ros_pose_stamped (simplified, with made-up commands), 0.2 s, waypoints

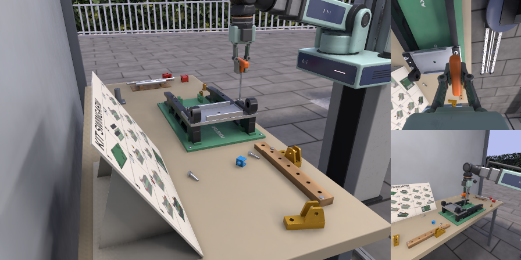R 565 130 1010, 0 2 -100, -100 10 0, 16. Base. Camera 1010 989 1237, -28 -86 -43, -95 32 -3
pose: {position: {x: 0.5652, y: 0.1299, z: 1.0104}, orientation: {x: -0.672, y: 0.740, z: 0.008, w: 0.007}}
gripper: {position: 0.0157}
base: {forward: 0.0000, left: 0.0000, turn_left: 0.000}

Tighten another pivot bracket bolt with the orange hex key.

pose: {position: {x: 0.5625, y: 0.1308, z: 1.0094}, orientation: {x: -0.431, y: 0.902, z: 0.006, w: 0.009}}
gripper: {position: 0.0000}
base: {forward: 0.0000, left: -0.0001, turn_left: 0.000}
